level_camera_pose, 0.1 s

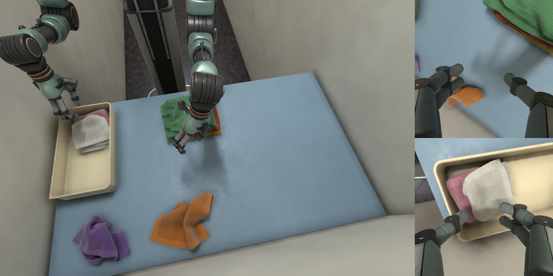R -484 608 380, 4 98 -17, 7 -17 -98, 47, tips 0 -33 145, 12 31 146, -12 31 146. L -55 607 247, -22 95 -22, 74 31 60, 61, tips 0 39 146, 12 -38 147, -12 -38 147. Base. Camera 760, 0 92 40, 100 0 0
R379652345504598483507483402047t500500500i500500500m500500500 L486652312478595478574531560061t500500500i500500500m500500500 B500500500

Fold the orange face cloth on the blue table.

R380652342505599483517483403046 Lt500501500m500499500
